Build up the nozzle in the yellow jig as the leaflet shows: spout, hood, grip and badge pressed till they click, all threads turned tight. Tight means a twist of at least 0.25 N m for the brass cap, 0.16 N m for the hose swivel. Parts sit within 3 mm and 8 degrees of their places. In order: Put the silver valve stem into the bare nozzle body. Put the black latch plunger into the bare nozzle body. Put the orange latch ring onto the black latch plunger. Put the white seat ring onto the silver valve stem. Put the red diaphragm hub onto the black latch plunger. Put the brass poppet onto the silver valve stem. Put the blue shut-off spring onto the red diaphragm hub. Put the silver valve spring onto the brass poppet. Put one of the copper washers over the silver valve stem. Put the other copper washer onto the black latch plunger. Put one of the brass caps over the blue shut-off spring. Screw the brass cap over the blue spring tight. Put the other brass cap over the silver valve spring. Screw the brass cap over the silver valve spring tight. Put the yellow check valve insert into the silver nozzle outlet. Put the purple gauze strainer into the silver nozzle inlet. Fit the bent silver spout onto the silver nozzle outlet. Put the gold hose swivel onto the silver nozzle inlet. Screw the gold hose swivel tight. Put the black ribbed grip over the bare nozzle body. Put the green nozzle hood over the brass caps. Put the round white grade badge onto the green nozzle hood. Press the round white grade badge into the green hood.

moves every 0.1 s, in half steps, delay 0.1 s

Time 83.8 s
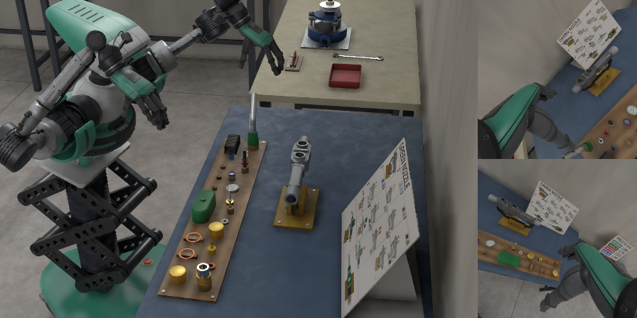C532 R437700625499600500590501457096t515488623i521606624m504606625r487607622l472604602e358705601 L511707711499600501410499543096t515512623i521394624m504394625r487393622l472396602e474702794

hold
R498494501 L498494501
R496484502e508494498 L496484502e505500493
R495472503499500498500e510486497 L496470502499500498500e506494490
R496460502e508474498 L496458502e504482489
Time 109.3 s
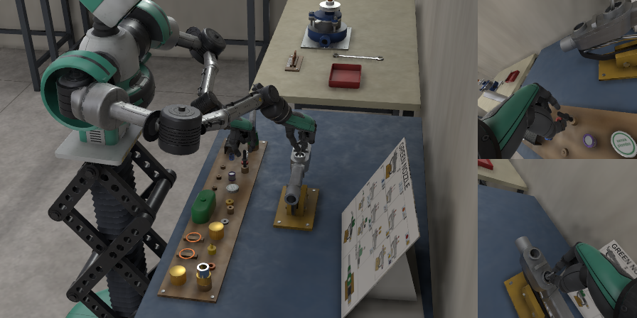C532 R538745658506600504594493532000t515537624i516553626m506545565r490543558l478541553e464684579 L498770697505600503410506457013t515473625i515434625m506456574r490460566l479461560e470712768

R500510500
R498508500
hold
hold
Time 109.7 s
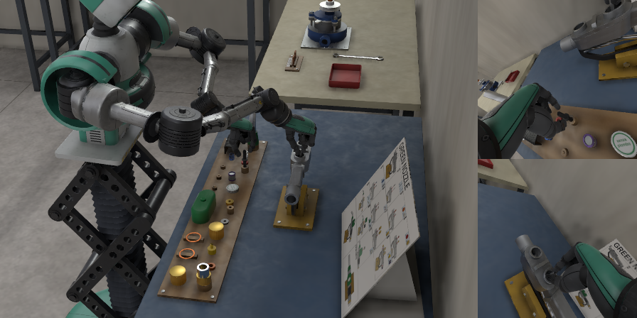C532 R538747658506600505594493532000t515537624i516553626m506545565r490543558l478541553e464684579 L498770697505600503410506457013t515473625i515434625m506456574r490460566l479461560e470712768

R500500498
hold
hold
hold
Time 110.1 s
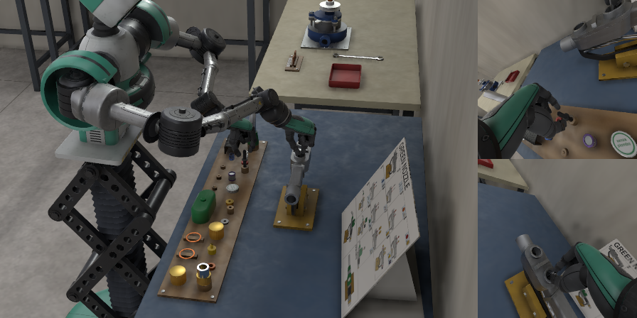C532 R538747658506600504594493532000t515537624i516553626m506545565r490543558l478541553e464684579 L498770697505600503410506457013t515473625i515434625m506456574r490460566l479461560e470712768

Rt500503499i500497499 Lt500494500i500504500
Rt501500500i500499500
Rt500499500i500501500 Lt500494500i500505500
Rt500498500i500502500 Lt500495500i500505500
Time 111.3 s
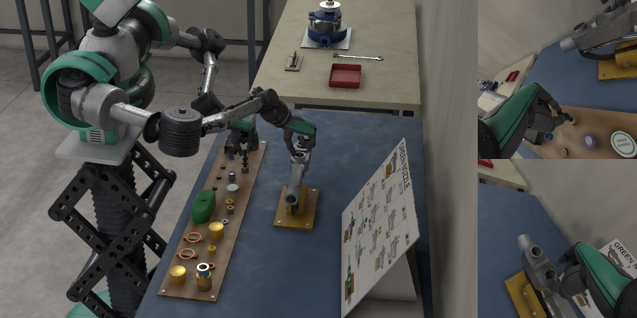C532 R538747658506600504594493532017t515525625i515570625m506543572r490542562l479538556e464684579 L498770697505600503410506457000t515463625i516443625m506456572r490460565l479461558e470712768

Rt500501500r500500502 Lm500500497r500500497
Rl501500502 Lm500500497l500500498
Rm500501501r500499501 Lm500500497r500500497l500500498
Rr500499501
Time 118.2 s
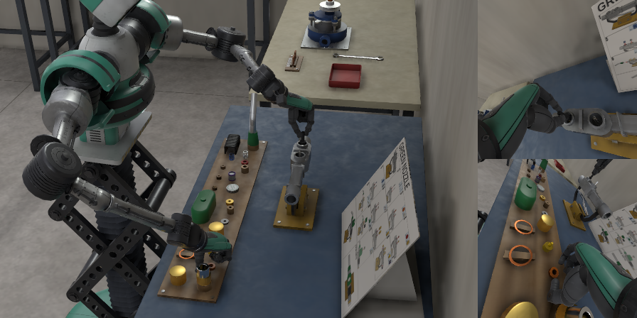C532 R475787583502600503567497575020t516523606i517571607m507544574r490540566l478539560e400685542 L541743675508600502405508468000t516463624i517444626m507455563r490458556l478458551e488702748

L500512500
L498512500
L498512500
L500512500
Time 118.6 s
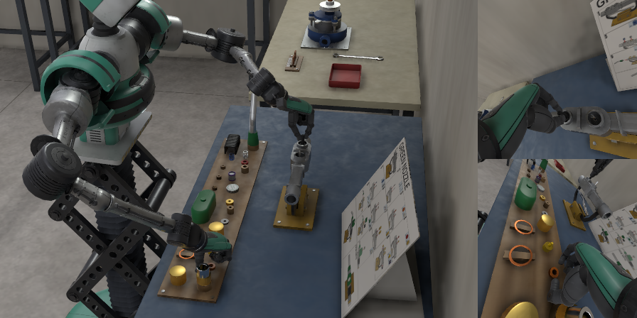C532 R475787583502600503567497575020t516523606i517571607m507544574r490540566l478539560e400685542 L540745675508600502405508468000t516463625i517444626m507455563r490458556l478458551e488703748

L500510500
L500508500
L500506500
hold
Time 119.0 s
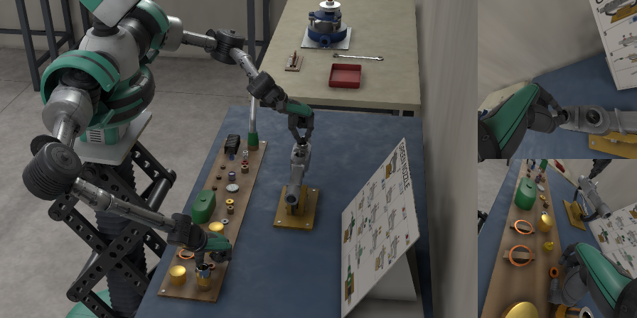C532 R475787583502600503567497575020t516523606i517571607m507544574r490540566l478539560e400685542 L541747675508600502405508468000t516463624i517444626m507455563r490458556l478458551e487704748

hold
Lt501492498i501507498
Lt500501500i500501500
Li500499500
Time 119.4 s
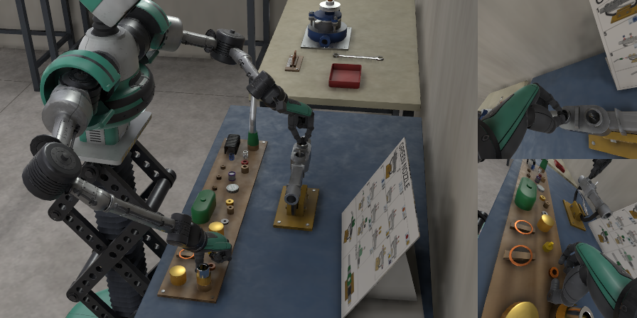C532 R475787583502600503567497575020t516523606i517571607m507544574r490540566l478539560e400685542 L541747675508600502405508468000t516463625i517443626m507455563r490458556l478458551e487704748

Lt500502500i500499500
Lt500503500i500499499
Lt500504500i500498499
Lt500511500i499492499m500501504r500500503l500500502
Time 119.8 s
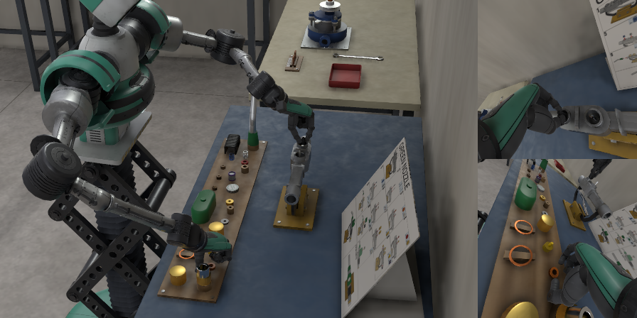C532 R475787583502600503567497575020t516523606i517571607m507544574r490540566l478539560e400685542 L541747675508600502405508468001t516464624i517441626m507455563r490458556l478458551e487704748

Lt499512500i498491499r500501504l500501503
Lt499513500i499495500m500501508r500502507l501502506
Li499499500m500501507l501502505
Lt500500501r500500504l500500503
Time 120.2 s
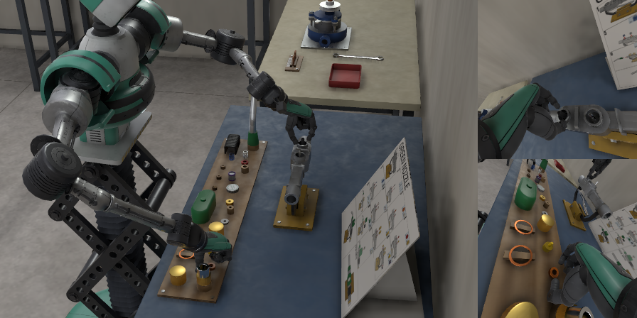C532 R475787583502600503567497575020t516523606i517571607m507544574r490540566l478539560e400685542 L541748675508600502405508468016t515476624i515433625m507456569r490459561l478460555e487704748

Lt500496500m500501503r500500502l500500502
L500498500m500500502r500500502l500500502
hold
Lr500500502
Lt500501501i500498501
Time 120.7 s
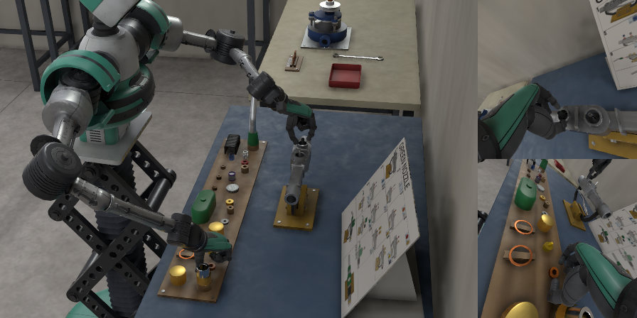C532 R475787583502600503567497575020t516523606i517571607m507544574r490540566l478539560e400685542 L541748675508600502405508468013t515473624i515433625m507457573r490459565l478461559e487704748

Lt499509502i499489502
Lt499523502i499475502
Lt500533499i500470499
Lt501531497i501472496m499499501
Li501484496
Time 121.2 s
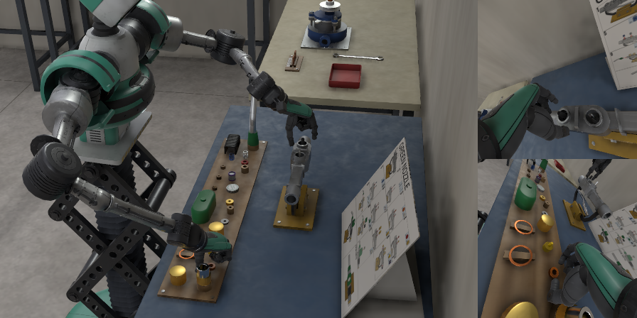C532 R475787583502600503567497575020t516523606i517571607m507544574r490540566l478539560e400685542 L541748675508600502405508468052t515499626i514406627m507457574r490459566l478461559e487704748

hold
hold
hold
L500482500t500498501i500508502
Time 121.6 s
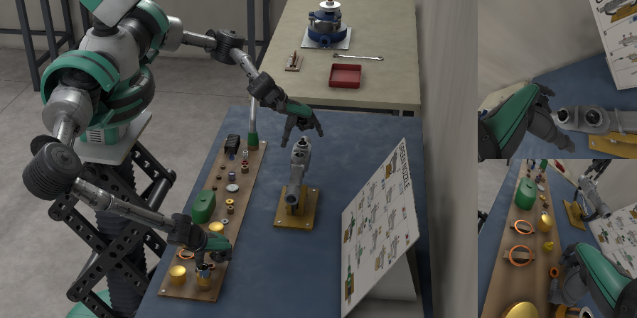C532 R475787583502600503567497575020t516523606i517571607m507544574r490540566l478539560e400685542 L541748675508600502405508468072t516512623i515394623m506456575r490459566l478461559e487704748

L498466498498506500500t500492501i500514502
L483462489496528503500t500488501i500517496
L464472475495550505500t500486501i500513493
L444488457493566506500i500511486e486488540
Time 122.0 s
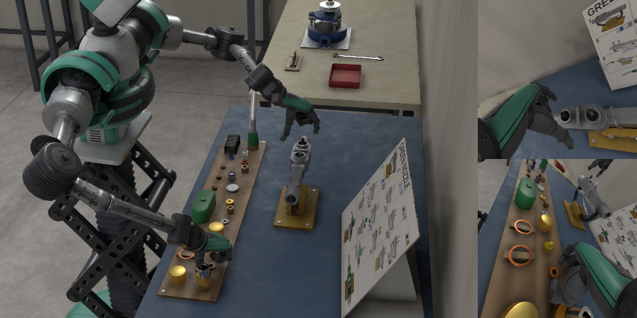C532 R476787583502600503567497575020t516523606i517571607m507544574r490540566l478539560e400685542 L538742673506600500402506481056t516505624i515411623m506456575r490459566l478461559e487702750

L428506440491572508500i501511486e486496532
L420530429492572510500t499499497i501511490e489508517
L414548422492570510500t500496494i502509496
L414562422491566508500t500490486i500503499
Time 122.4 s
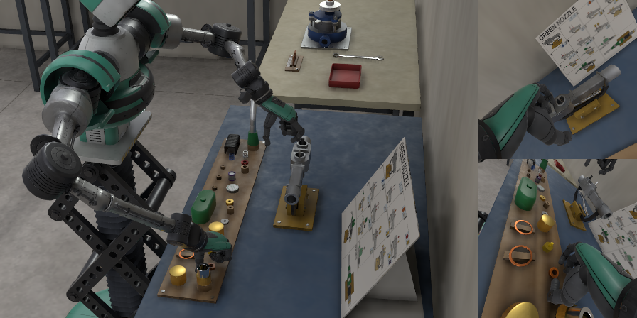C532 R475787583502600503567497575020t516523606i517571607m507544574r490540566l478539560e400685542 L521746658497600493407500536039t515495623i516426608m506456575r490459566l478461559e484703755

L416570424491560508500t501489484i501503500
L420576431491556508500t500490487i500502500
L421578435491552506500t501491493i500502500
L424578442493548506500t499501501i500502499e498528472
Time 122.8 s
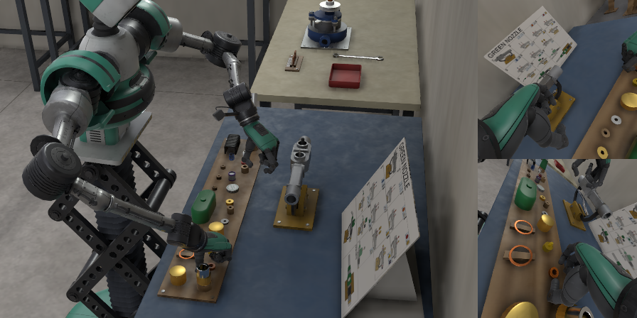C532 R475787583502600503567497575020t516523606i517571607m507544574r490540566l478539560e400685542 L506759645490599490426499567025t516483608i517429608m506456575r490459566l478461559e484708752

L430574451495542505500t500498499i501504498m501500498r500500498l501500499
L440568459495536505500t500497499i500499500m501500500r500501500l501500501
L444562467495532505500t501498498i500501500
L451556473496530503500t501495499i500502500m500500499r500500499l500500499
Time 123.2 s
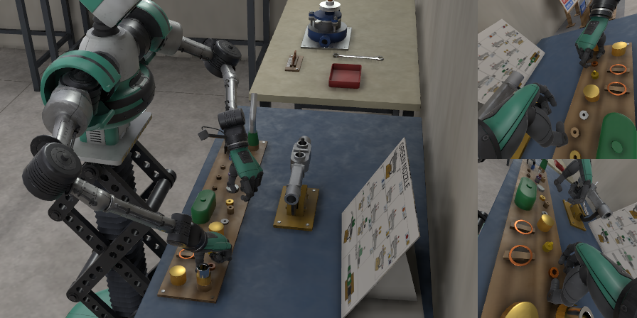C532 R475787583502600503567497575020t516523606i517571607m507544574r490540566l478539560e400685542 L492773636483598491448499585021t516479607i517431607m507456574r490460566l479461559e483714746

L459550480496526503500t501500500i500500501m499500500r500499500l500501500
L468542484496522503500t500498500i499498501
L478536490496518503500r500500501l500500501
L487528495498512502500i500499500m500500501
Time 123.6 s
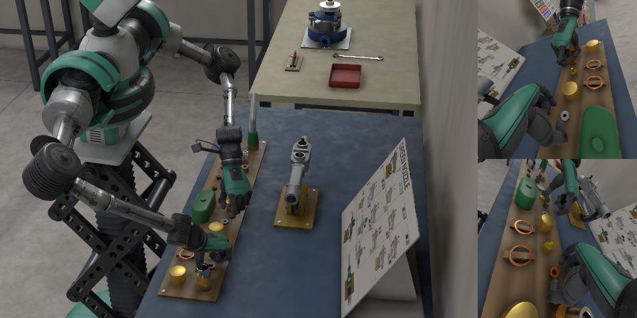C532 R475787583502600503567497575020t516523606i517571607m507544574r490540566l478539560e400685542 L484783632480598492464500593019t517477606i517430608m506456574r490459566l479461559e482717742

L496522499500506500500
L498512500500504500500
hold
hold
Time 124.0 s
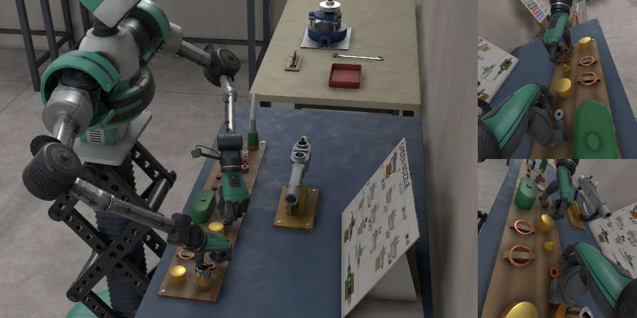C532 R475787583502600503567497575020t516523606i517571607m507544574r490540566l478539560e400685542 L483787631479597492469501595018t517477606i517430608m506456575r490460566l479461560e482718740

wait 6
L500502500
L502504500500498500500
L502508500
L502512500
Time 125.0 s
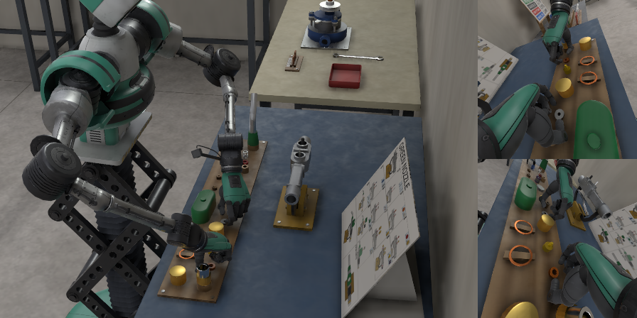C532 R475787583502600503567497575020t516523606i517571607m507544574r490540566l478539560e400685542 L483787631478597492468501595018t517477606i517430608m506456575r490460566l479461560e482719740

L500514500
L500514500
L500510500
L500506500
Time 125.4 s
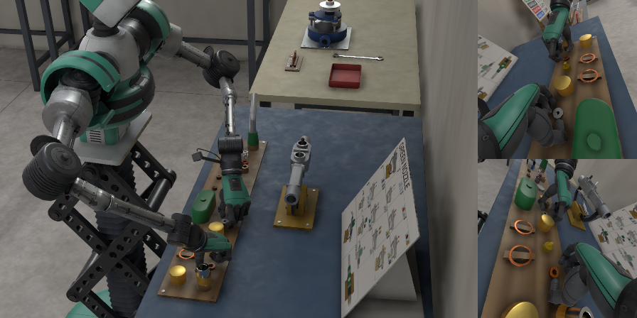C532 R475787583502600503567497575020t516523606i517571607m507544574r490540566l478539560e400685542 L483790631478597492468501595018t517477606i517430608m506456575r490460566l479461560e482720739

hold
L500504500
hold
Lt500500501
Li500499500
hold
Lt500501501
L500502500t500495501i500505500
L500498500
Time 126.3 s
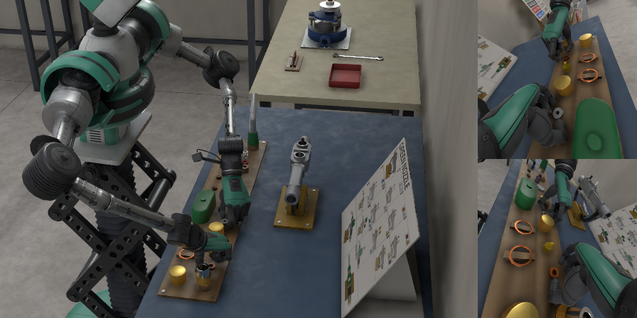C532 R475787583502600503567497575020t516523606i517571607m507544574r490540566l478539560e400685542 L483790631479597492468500595019t517477606i517429608m506456575r490460566l479461560e482720739

L500496500
Li501505500
Li501505500
Lt501499500i501505500
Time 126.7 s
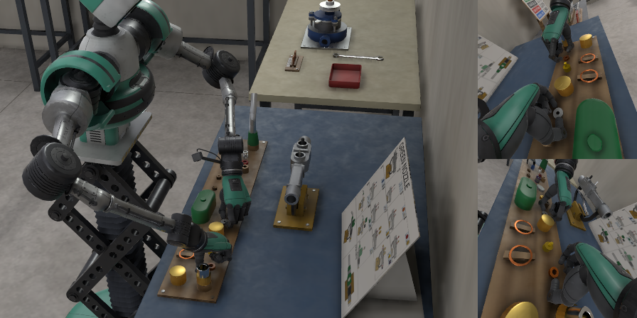C532 R475787583502600503567497575020t516523606i517571607m507544574r490540566l478539560e400685542 L483790631479597492468500595011t517471607i518435608m506456574r490460566l479461560e482720739

Lt500498500i500505500
Lt500500499i500501499
Lt500498498i500503498m500500498r500500499l500500499
Lt500497498m500500497r500500497l501500497
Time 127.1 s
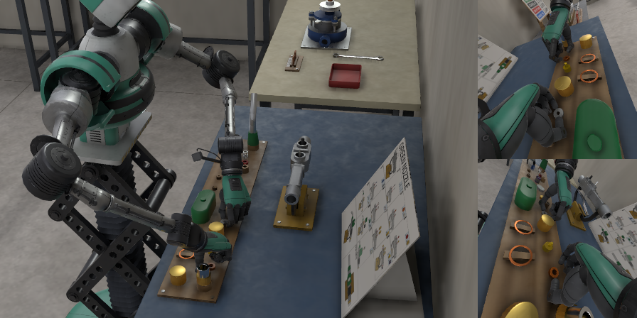C532 R475787583502600503567497575020t516523606i517571607m507544574r490540566l478539560e400685542 L483790631479597492468501595009t517471607i518438608m506456574r490460566l479461560e482720739

Lt501495498i501504498m500500497
Li501505498m500500497r500500497
Lt500496498i501506498m500500497r500500497l501500498
L500498500m500500497l500500498
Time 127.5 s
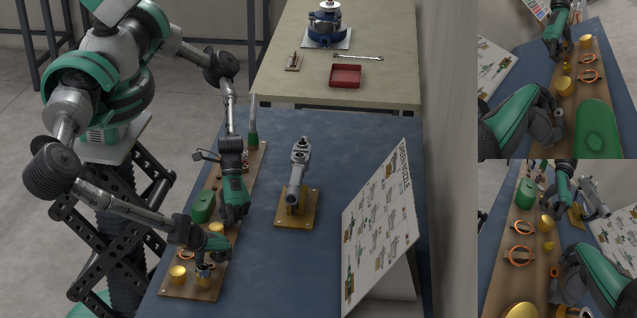C532 R475787583502600503567497575020t516523606i517571607m507544574r490540566l478539560e400685542 L483790631479597492468501595008t518470607i518438608m506456570r490460562l479461557e482720739

L500496500m500500497r500500497l500500498
L500494500m500500497r500500497l500500498
L500494500
Lm500500497r500499497l500499498
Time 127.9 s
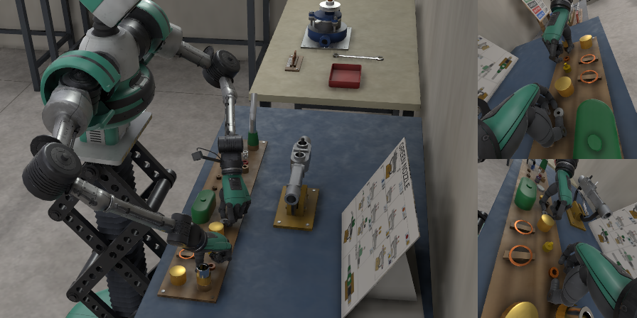C532 R475787583502600503567497575020t516523606i517571607m507544574r490540566l478539560e400685542 L483789631479597492468501595008t518470607i518438608m506456567r490460559l479461554e482719739

hold
Lm500500497l500499498
hold
Lm500499498r500499499l500499499
hold
L500490502
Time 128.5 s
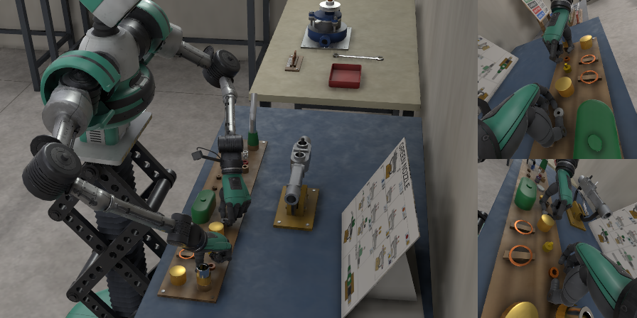C532 R475787583502600503567497575020t516523606i517571607m507544574r490540566l478539560e400685542 L483789631479597492468501595009t518470607i518438608m506456563r490459557l478459551e482719739

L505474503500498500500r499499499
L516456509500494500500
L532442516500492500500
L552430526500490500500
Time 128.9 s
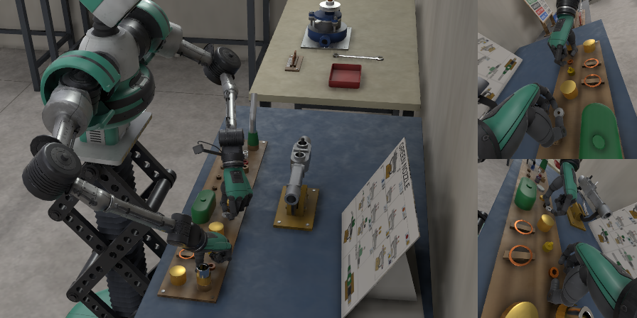C532 R475787583502600503567497575020t516523606i517571607m507544574r490540566l478539560e400685542 L486781633479597491465501594009t518470607i518438608m506455562r490458556l478459551e483716743

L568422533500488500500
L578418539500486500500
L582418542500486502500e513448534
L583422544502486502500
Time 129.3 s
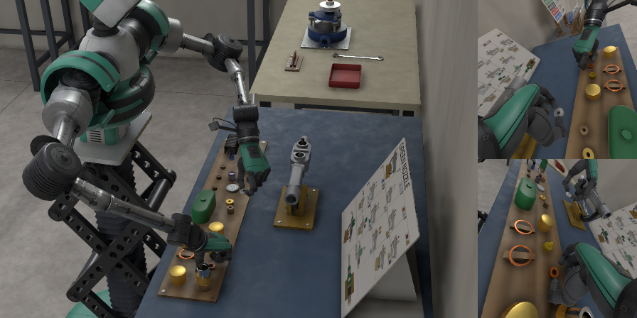C532 R475787583502600503567497575020t516523606i517571607m507544574r490540566l478539560e400685542 L502764640480597489456501590007t518469606i518440607m506455562r490458556l478459551e486707750

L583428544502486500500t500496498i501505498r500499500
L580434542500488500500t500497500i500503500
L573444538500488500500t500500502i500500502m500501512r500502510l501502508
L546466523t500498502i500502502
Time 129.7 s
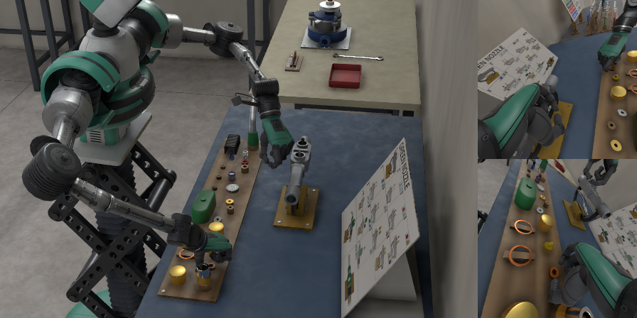C532 R475787583502600503567497575020t516523606i517571607m507544574r490540566l478539560e400686542 L519751649481597488448500585000t518465605i519445606m506456564r490458558l478459553e486699755

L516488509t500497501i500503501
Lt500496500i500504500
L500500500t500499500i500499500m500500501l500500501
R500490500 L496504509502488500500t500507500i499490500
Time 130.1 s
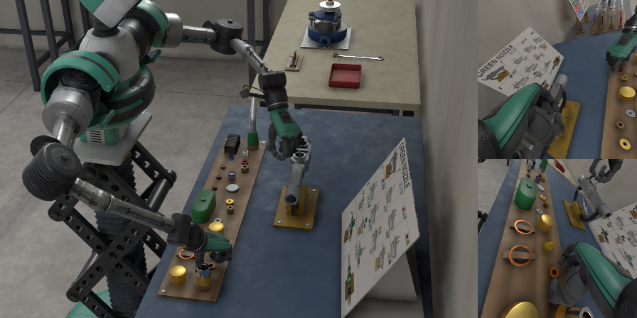C532 R475787583502600503567497575020t516523606i517571607m507544574r490540566l478539560e400686542 L521749650481597488447500585000t518462606i519447608m506456574r490459566l479461559e486699755

R500478500 L489510525505472497500t499513500i498484500
L477522544507464496500t499513501i498485500
R496500503 L470526560507462494500t500509501
R496512503 L463532577507460494500t500504500
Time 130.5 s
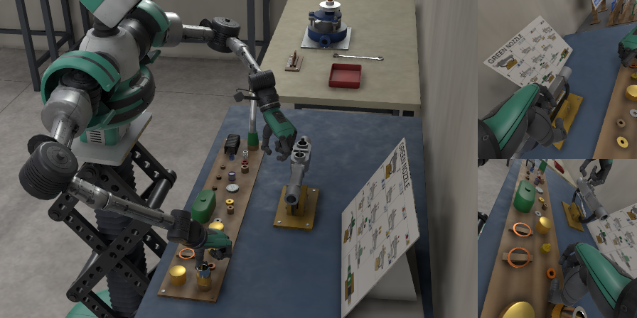C532 R476784583502600503566497575020t516523606i517571607m507544574r490540566l478539560e398685542 L518752656485598488432498573016t517475607i517431608m506456574r490459566l478461560e484699759

R498516500500498500500 L458538591509458494500
R500510500 L455544597509460496500
L454546600507462496500
R500500500 L456548599507464496500
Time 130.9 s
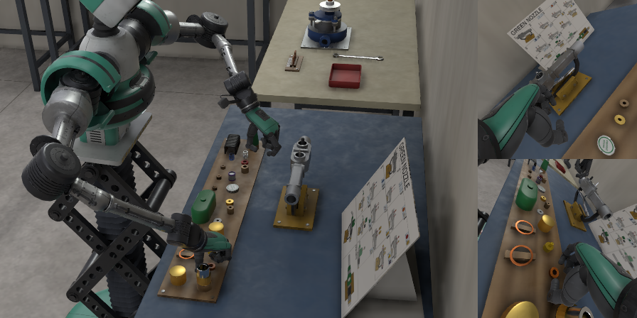C532 R475787583502600503566497575020t516523606i517571607m507544574r490540566l478539560e400686542 L510760675493599491414498550019t517477607i517429608m506456574r490459566l478461560e473700773

L459548595507466496500
L467548585508468498500
L471548576508470498500
L478546568507472496500
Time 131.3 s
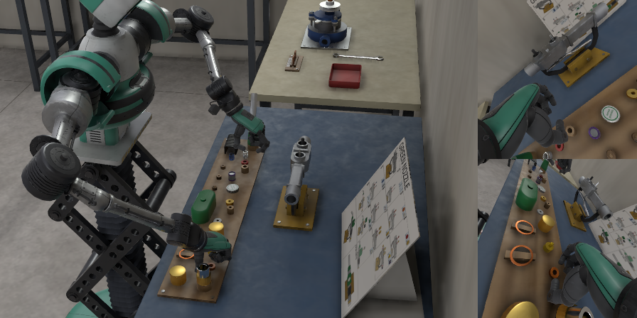C532 R475787583502600503566497575020t516523606i517571607m507544574r490540566l478539560e400686542 L502770694497600494404499528019t517477607i517429608m506456574r490459566l478461560e461698783

L482544559505474497500
L486544550505474497500e491500504
L490542541505474497500
L494536530505476497500
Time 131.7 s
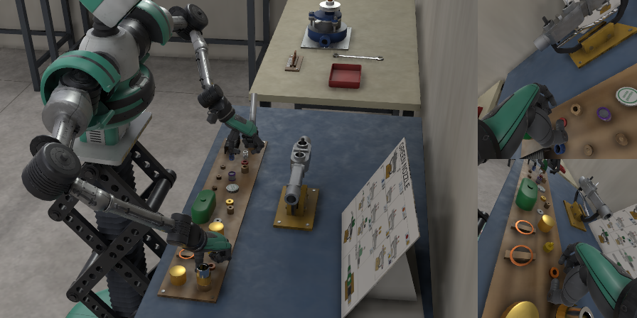C532 R475787583502600503566497575020t516523606i517571607m507544574r490540566l478539560e400686542 L498779706500600498400501509019t517477607i517429608m506456574r490459566l478461560e456697786

L494534522506478499500
L496528511504484499500
L497522505502492500500
L498512502
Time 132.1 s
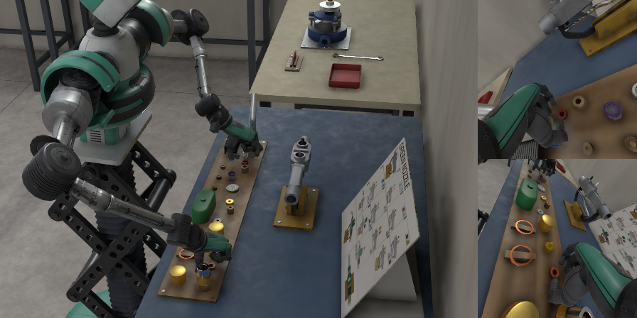C532 R475787583502600503566497575020t516523606i517571607m507544574r490540566l478539560e400685542 L498786710502600501400502495019t517477607i517429608m506456574r490459566l478461560e456701785

L500504500
hold
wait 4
R500500500
R500506500
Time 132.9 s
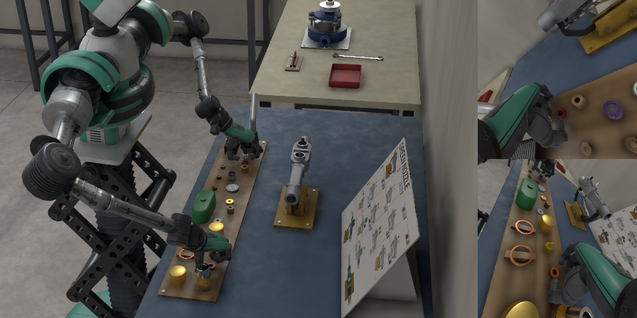C532 R475787583502600503566497575020t516523606i517571607m507544574r490540566l478539560e400685542 L498787710502600501400502495019t517477607i517429608m506456574r490459566l478461560e457702784

R500510500498502502500
R500514500
R502514500500500500500
R500512500
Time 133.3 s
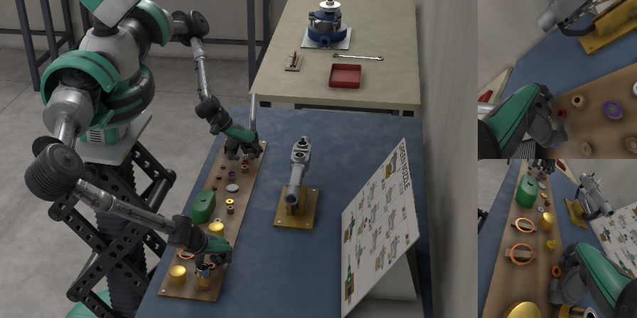C532 R475789583501600502567498575020t516523606i517571607m507544574r490540566l478539560e401686542 L498787710502600501400502495019t517477607i517429608m506456574r490459566l478461560e457702784

R500508500
hold
hold
Rt501500501
hold
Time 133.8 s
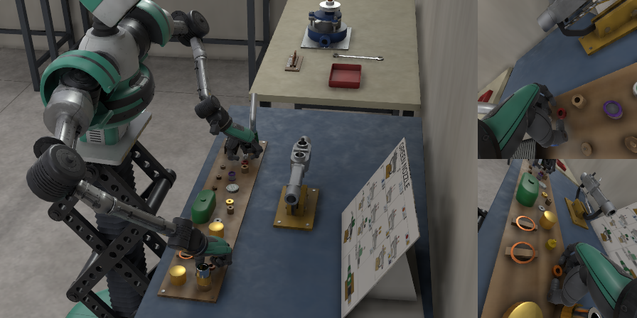C532 R475790583501600502566497575019t517523606i517571607m507544574r490540566l478539560e402687542 L498787710502600501400502495019t517477607i517429608m506456574r490459566l478461560e457702784

hold
R500502500t501503501i500497501
R500500500t500504501i500495501
Ri500495500
Rt500503500i500495500
Ri501495500
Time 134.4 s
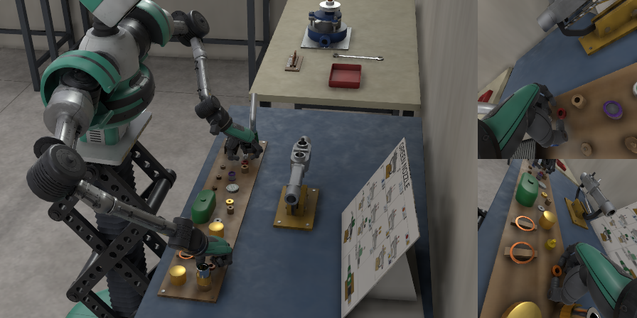C532 R476790583501600502566497575013t517526606i517566608m507544574r490540566l478539560e402687542 L498787710502600501400502495019t517477607i517429608m506456574r490459566l478461560e457702784

Rt501502500i501495500
Rt501503500i501495500
Rt500499500i500499500
Rt500501499i500498499m500500499r500500499l501500499
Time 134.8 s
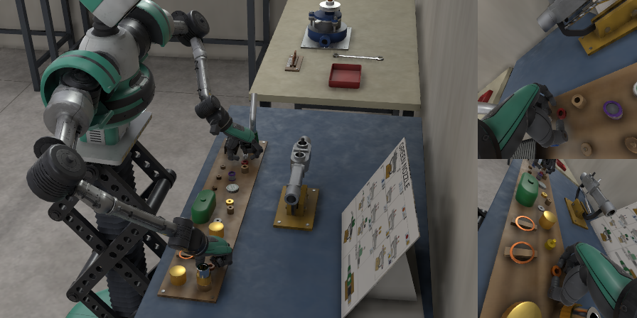C532 R476790583501600502566497575010t518528606i518562608m507544574r490540566l478539560e402687542 L498787710502600501400502495019t517477607i517429608m506456574r490459566l478461560e457702784

R498498500t500504498i500496497m500500497r500500497l501500497
R501482504500502500500i500496498
R508462511t500504499i501495498m500500497r500500497
R522448528500506500500m500500497r500500497l500500498
R537442549500508500500m500500497l500500498
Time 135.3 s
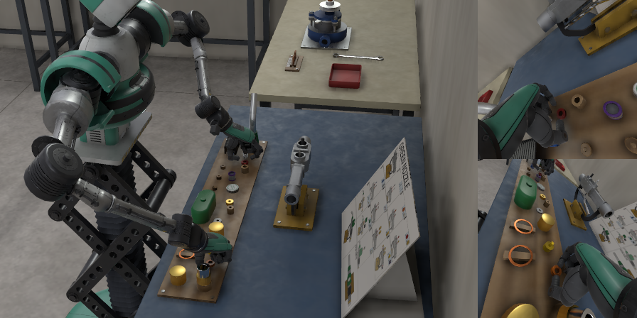C532 R476787584501600502567497574009t518529606i518562607m507544571r490540563l479539557e400686542 L498787710502600501400502495019t517477607i517429608m506456574r490459566l478461560e457702784

R552440571500510500500m500500497r500500497l500500498
R563438585500510500500t500500499i501497499m500500497r500500497l500501498
R569438594500510500500r500501498
R569440596500510500500
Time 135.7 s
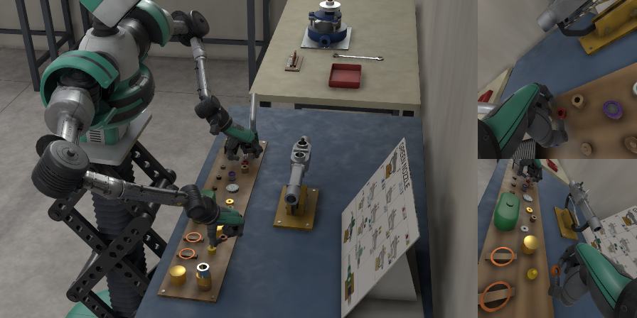C532 R488773599502600502572498570009t518529606i518562608m507544567r490540559l479540554e410684543 L498787710502600501400502495019t517477607i517429608m506456574r490459566l478461560e457702784

R569442596502510500500m500500501r500501501e590494520
R570444598502510500500e593490525
R570446598502510500500
R570448600500510500500
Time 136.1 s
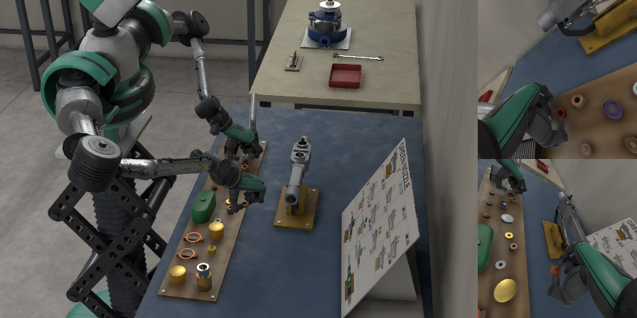C532 R500763617501600502576497565009t518529606i518562608m507544567r490541560l479541554e425683546 L498787710502600501400502495019t517477607i517429608m506456574r490459566l478461560e457702784

R570450600500510500500
R570452600500510498500e595492564
R570454598502510498500t499502499i500496498l500500501e588488569
R567458596502510498500m500500499r499500499
